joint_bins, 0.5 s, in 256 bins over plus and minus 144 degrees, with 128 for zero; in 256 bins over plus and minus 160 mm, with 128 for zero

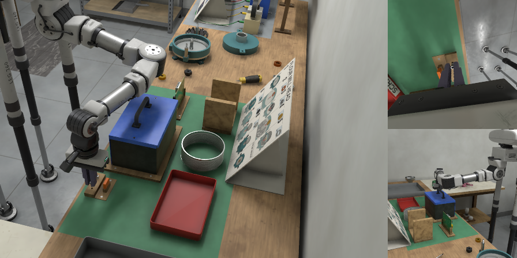R joints -11 81 93 106 100 89 -18, 601 -329 50, 1 -1 -100, -97 -22 0, 8. Torso joints 641. Base. Camera 1191 -964 967, -30 71 -64, 90 44 7

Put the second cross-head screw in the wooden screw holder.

128 128 129 128 129 127 128 0 128 128 128 128
